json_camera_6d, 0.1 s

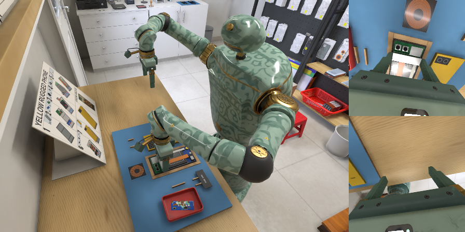R -127 -183 973, -3 74 67, -38 -63 68, 110. L -48 168 755, -3 75 66, -37 -62 69, 73. Base. Camera 667, 3 -74 -67
{"right": {"position": [-0.127, -0.183, 0.973], "rotation": [-0.924, 0.236, -0.301, -0.382, -0.626, 0.680], "gripper": 0.110}, "left": {"position": [-0.048, 0.168, 0.755], "rotation": [-0.927, 0.226, -0.300, -0.374, -0.625, 0.686], "gripper": 0.073}, "base": [0.000, 0.000, 0.000]}

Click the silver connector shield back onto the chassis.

{"right": {"position": [-0.127, -0.182, 0.974], "rotation": [-0.924, 0.237, -0.301, -0.382, -0.625, 0.680], "gripper": 0.110}, "left": {"position": [-0.049, 0.175, 0.762], "rotation": [-0.927, 0.228, -0.297, -0.374, -0.626, 0.684], "gripper": 0.063}, "base": [0.000, 0.000, 0.000]}
